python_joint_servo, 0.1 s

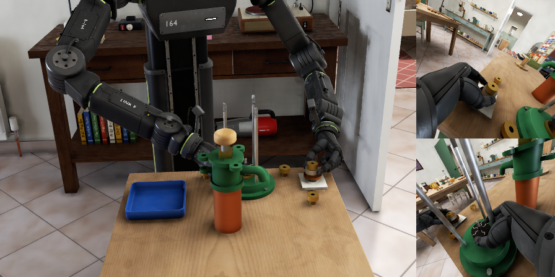R joints 54 36 -92 86 -13 -6 146, 544 -7 51, -3 85 -53, 100 3 0, 22, tips 13 15 104, 12 62 105, 5 38 53, -8 35 47, -18 35 43. L joints 12 30 -26 84 61 -13 45, 585 160 37, 38 -83 -40, -91 -41 0, 15, tips 13 -20 104, 13 -57 105, 5 -38 52, -9 -36 47, -18 -35 43. Torso joints 719. Base. Camera 1574 -374 649, -87 24 -43, 29 96 -4
right.servo_j([0.951, 0.636, -1.604, 1.506, -0.232, -0.107, 2.555])
right.gripper.move(0.022)
right.move_thumb(0.013, 0.015, 0.104)
right.move_index(0.012, 0.062, 0.105)
right.move_middle(0.005, 0.038, 0.053)
right.move_ring(-0.008, 0.035, 0.047)
right.move_little(-0.018, 0.035, 0.043)
left.servo_j([0.209, 0.522, -0.462, 1.466, 1.060, -0.235, 0.784])
left.gripper.move(0.015)
left.move_thumb(0.013, -0.020, 0.104)
left.move_index(0.013, -0.057, 0.105)
left.move_middle(0.005, -0.038, 0.052)
left.move_ring(-0.009, -0.036, 0.047)
left.move_little(-0.018, -0.035, 0.043)
torso.move(0.719)
base.move(0.000, 0.000, 0.000)

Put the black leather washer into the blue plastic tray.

right.servo_j([1.013, 0.659, -1.650, 1.559, -0.192, -0.135, 2.562])
right.gripper.move(0.007)
right.move_thumb(0.014, 0.030, 0.102)
right.move_index(0.014, 0.047, 0.102)
right.move_little(-0.018, 0.035, 0.042)
left.servo_j([0.209, 0.522, -0.463, 1.464, 1.060, -0.235, 0.783])
left.gripper.move(0.001)
left.move_thumb(0.013, -0.021, 0.104)
left.move_index(0.013, -0.056, 0.105)
left.move_ring(-0.009, -0.037, 0.046)
